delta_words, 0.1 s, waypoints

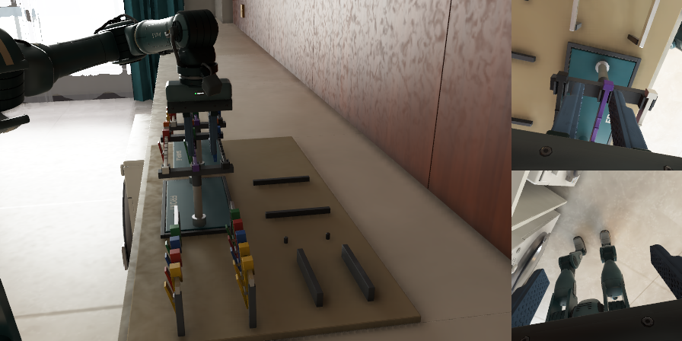R -362 223 325, 0 100 0, -58 0 -82, 110. L -102 298 856, 0 100 1, -99 0 -15, 29. Base. Camera 481, -1 37 93, 100 2 0

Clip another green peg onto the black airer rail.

L right 47 down 13 near 82 tipaway 0 B500500500
